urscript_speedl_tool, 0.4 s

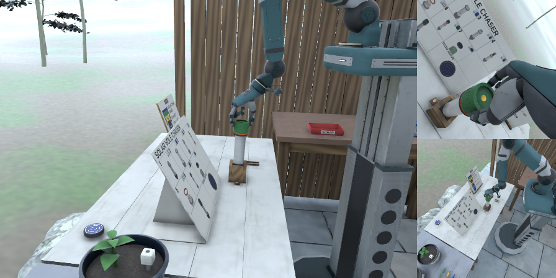R 130 321 1175, -2 99 12, -99 0 -15, 34, tips 14 13 124, 15 78 125, 6 44 63. Base. Camera 561, 0 31 95, 100 -1 0

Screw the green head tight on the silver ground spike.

speedl(in_tool([-0.014, 0.004, 0.002, 0.02, 0.15, 0.28]), a=5)
rq_move(207)
set_thumb([0.000, 0.000, 0.000])
set_index([0.000, 0.000, 0.000])
set_middle([0.000, 0.000, 0.000])
set_base([0.000, 0.000, 0.000])
